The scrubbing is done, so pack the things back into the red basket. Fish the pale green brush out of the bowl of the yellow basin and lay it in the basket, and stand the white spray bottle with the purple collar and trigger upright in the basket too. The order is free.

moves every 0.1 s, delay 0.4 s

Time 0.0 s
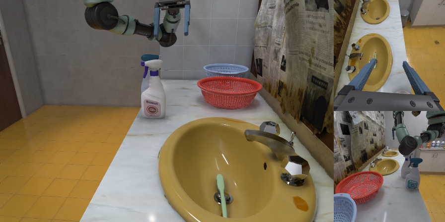C521 R500518440494578438402508520080e497524529

hold
Re497493507
Re492482517
Re488474523
Re487473522
Re486471520
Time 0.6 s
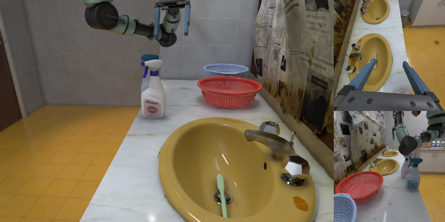C521 R500518440493578438402508520080e497524529

Re486471517
Re490481511
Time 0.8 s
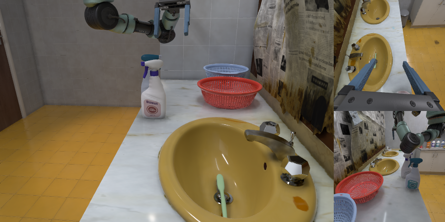C521 R500518440494578438402508520080e495521533

hold
hold
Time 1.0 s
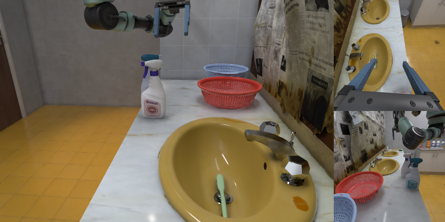C521 R500518440494578438402508520080e492515538

R504508494500500500460
R508517486501499499460
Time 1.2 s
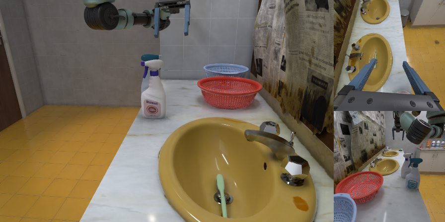C521 R500518440494578438402508520080e489508542

R512525479502499497464
R515531475503498494500
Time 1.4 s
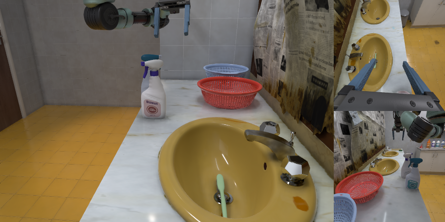C521 R500518440494578438402508520080e488506543

R517536473504496492500
R518539472506496492500
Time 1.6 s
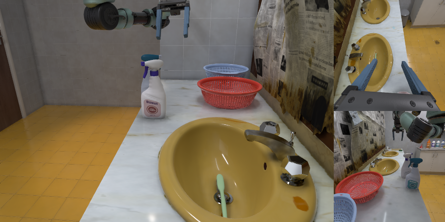C521 R501519439494578438402508520072e489507542

R518540472507496492500
R518542473507496492500
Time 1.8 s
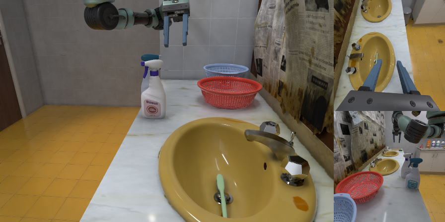C521 R504527433497579439402510519037e492508540

R518543476508496493500
R518543478508497494500
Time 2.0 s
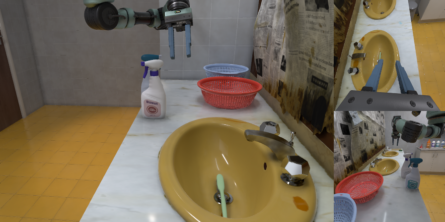C521 R508535427503582442403515517036e495507536

R518544479508497494500
R517546480508497495500
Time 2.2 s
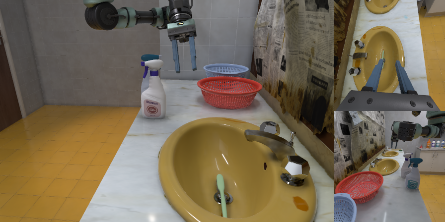C521 R512544421509584447403520515036e500506530

R516547482508497496500
R515547484508497497500
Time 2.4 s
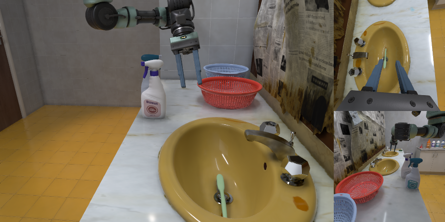C521 R515551417513586451404523514036e504506523

R514547486508497498500
R514548487508497499500
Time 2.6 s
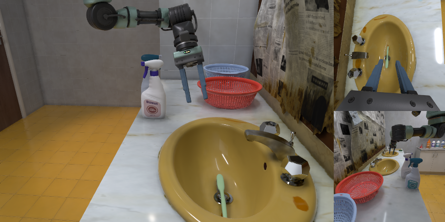C521 R519561412518588457404526514036e508507515

R513549488507498499500
R513549489506499500500
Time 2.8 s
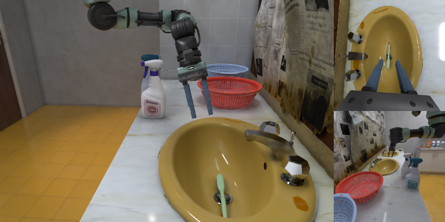C521 R523574407522591464405528514036e510509507

R512546490
R511542491
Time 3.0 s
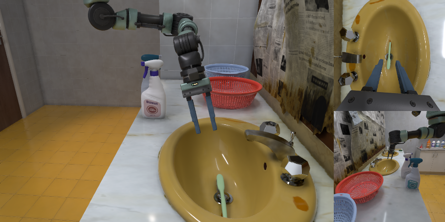C521 R526584404523593470405528513036e512513499

R509536492
R507529493
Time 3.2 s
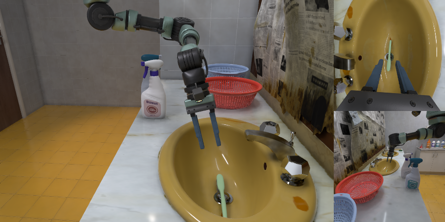C521 R529595401524594476405528514036e512517492

R505521495
R504514497
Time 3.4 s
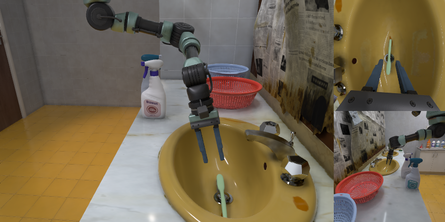C521 R531605399523595478405527514036e511522486

R502507499
hold
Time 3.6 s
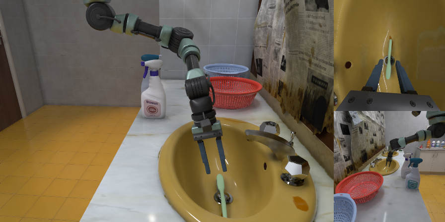C521 R533611398523595478405527514036e510526483

hold
hold
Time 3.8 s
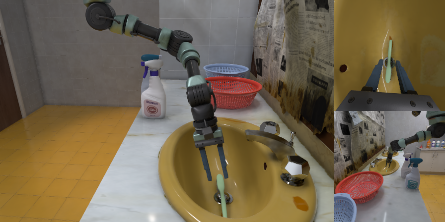C521 R534617396524595477405527514036e509529481

R500507497502499499500
R501515493503499497500
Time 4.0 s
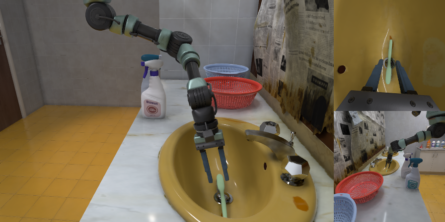C521 R535618396524594477405527514036e509530480

R504524493503499497500
R508528495503499498500
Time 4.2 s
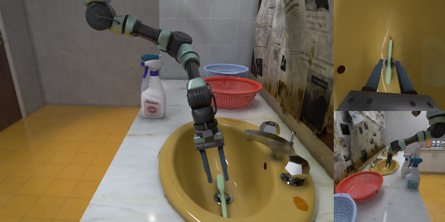C521 R535618396524594477405527514036e509530480

R508526496
R507521496501500499500
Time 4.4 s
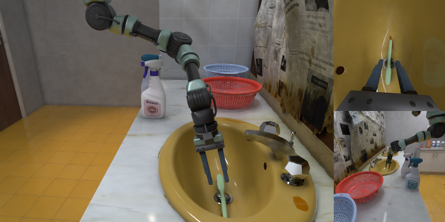C521 R535619396524595478405528514036e509530478

R505515497
R503510498
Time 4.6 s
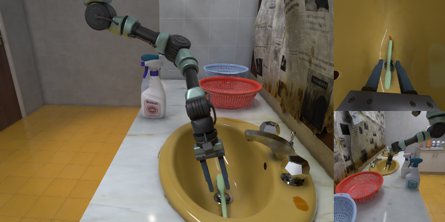C521 R536626394527595482405530513036e507533474

R501505499
hold
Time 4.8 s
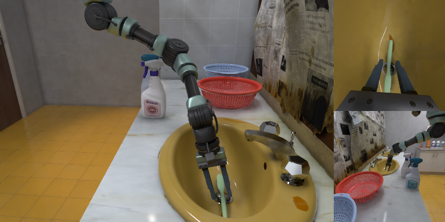C521 R538631393527595483406530514036e505536470

hold
R500500500500500500464
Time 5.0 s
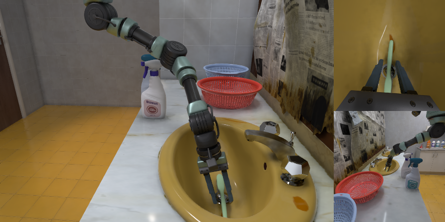C521 R538634392528595483406530514036e503537467

hold
hold
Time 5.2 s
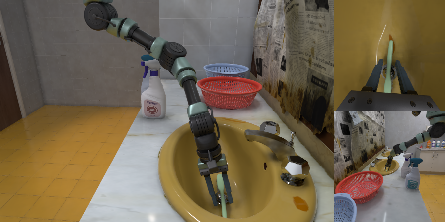C521 R539635392528595483406530514036e502538466

hold
hold
hold
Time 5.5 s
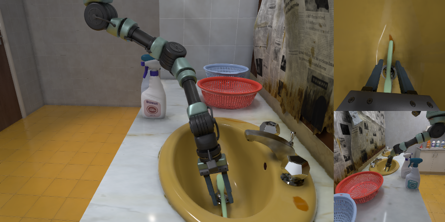C521 R539635392528595483406530514036e502538466

R500498501
R497489502
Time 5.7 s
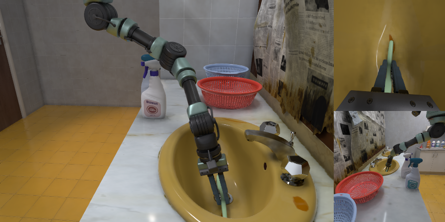C521 R539635392528595483406530514012e502538466

R494478504
R490467506
R488459508e512482522
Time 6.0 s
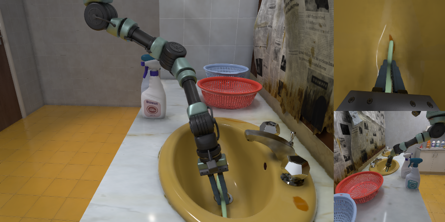C521 R539635392528595483406530514012e502538466

R486453509
R485450509
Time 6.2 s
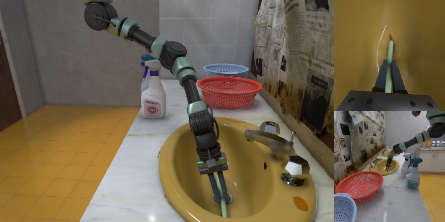C521 R538634393528595483406530514012e503537468

R486450511
R487451513
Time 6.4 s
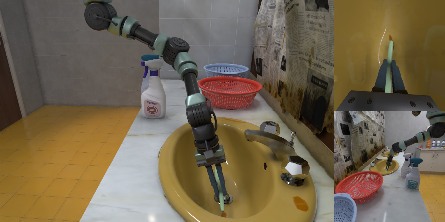C521 R536626394528594483406531514012e506533472

R490452518
R493453522500498501500
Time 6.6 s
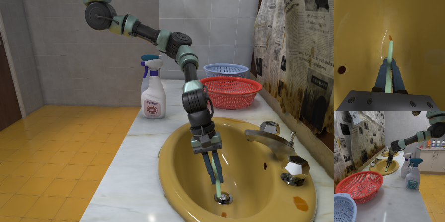C521 R534619395528594483406531514012e509529477

R497456528500495501500
R501460534500493500500
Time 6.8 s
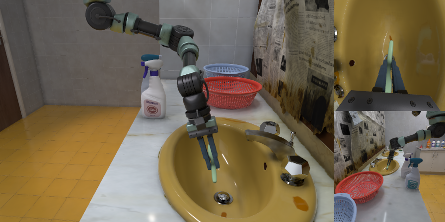C521 R530605398528594483406531514012e511523481

R506467540500489500500
R511473545500486501500
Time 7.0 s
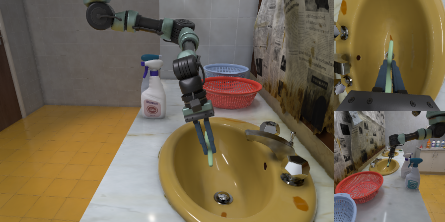C521 R528594402528594483406531514012e512517486

R515480548500485501500
R518486549501485500500
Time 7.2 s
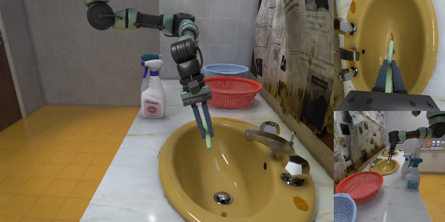C521 R527587406528594483406531512012e513512493

R521492549501485500500
R522496549500485500500e484501535
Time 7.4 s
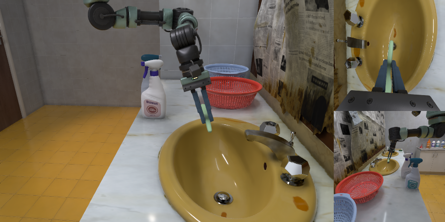C521 R527578414530594484405531506012e512507501

R523499550500485500500
R523500550500485500500
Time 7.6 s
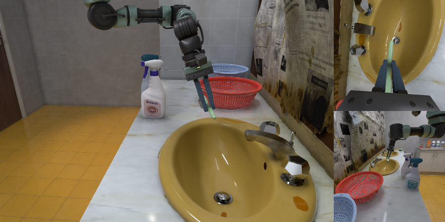C521 R531572427531594488405530492012e510504510

R523500549500485500500
R523500549500485499500
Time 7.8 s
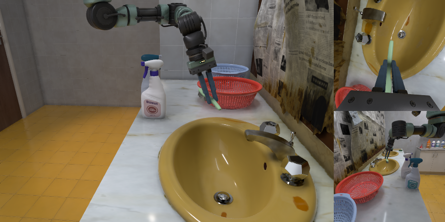C521 R534570435532594492406531484012e507503517

R523500550500485499500
R523500549500485500500
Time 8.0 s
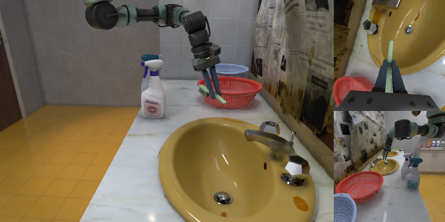C521 R539570446533594495408530473012e503504525

R523501549500485500500
R523501549500486500500
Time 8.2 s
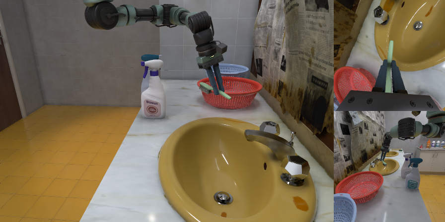C521 R546570460533594499413530460012e499503531

R522502550500486500500
R522503549501485499500
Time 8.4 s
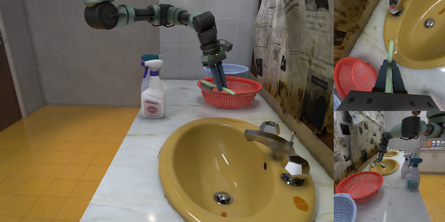C521 R551570471533594503418530451012e495503536

R521504547501488499500
R520504544500491499500
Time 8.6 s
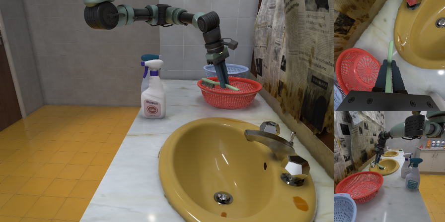C521 R556570482532594506425530442012e492503539

R517503537500494500500
R514503530500497500500
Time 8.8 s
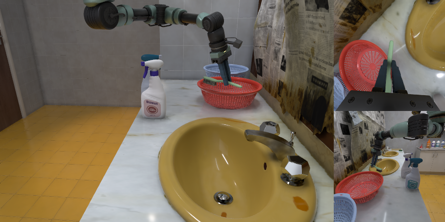C521 R561570493531594510431530434012e490503541

R511502522
R507502515
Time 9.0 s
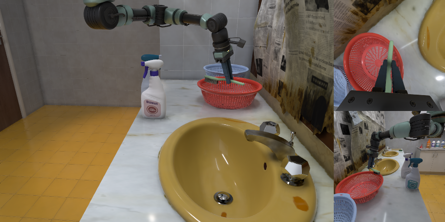C521 R565571501531594513437530428012e488504543

R503501507
hold
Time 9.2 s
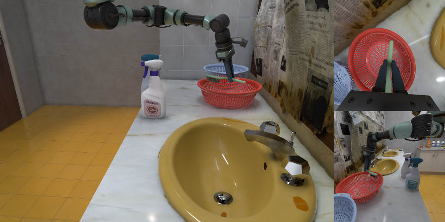C521 R570572512530594514442530424012e488504543

hold
R501511500500500499500
